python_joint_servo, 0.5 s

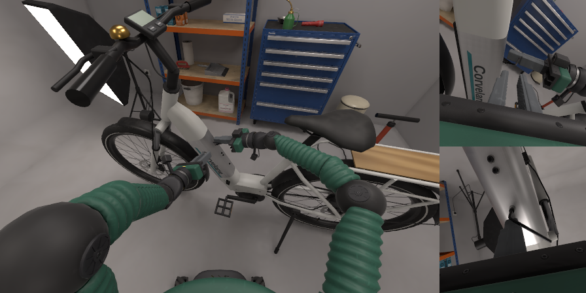R joints 34 65 65 75 14 30 95, 708 12 704, 43 82 -37, -89 45 -4, 0. L joints -19 14 -15 135 -31 -47 47, 587 58 725, 86 -43 -27, -29 -85 44, 18. Torso joints 245. Base. Head 0 44. Camera 115 -1 1236, 72 0 -70, 0 -100 0
right.servo_j([0.596, 1.128, 1.137, 1.308, 0.248, 0.530, 1.663])
right.gripper.move(0.000)
left.servo_j([-0.339, 0.240, -0.268, 2.347, -0.539, -0.823, 0.825])
left.gripper.move(0.018)
torso.move(0.245)
base.move(0.000, 0.000, 0.000)
head.move(0.001, 0.769)

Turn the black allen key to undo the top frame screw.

right.servo_j([0.512, 1.254, 1.077, 1.036, 0.232, 0.960, 1.712])
head.move(0.000, 0.769)
